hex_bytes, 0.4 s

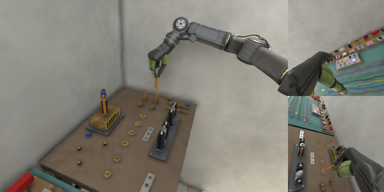R 69 302 679, -3 100 -3, -87 -4 -49, 0, tips 15 41 124, 16 55 125, 7 45 63, -10 42 56, -22 42 51. L -135 165 -164, 0 100 0, 99 0 -14, 96, tips 15 12 123, 21 -106 124, 4 -106 125, -13 -107 122, -28 -104 102. Base. Camera 547, 2 52 85, 100 -3 0

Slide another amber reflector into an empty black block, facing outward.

AFA7DC7C17E9821491FFA800800800800800800800800800800800800800800800800800800800800800000800800800800800800800800800800800800800800800800800800
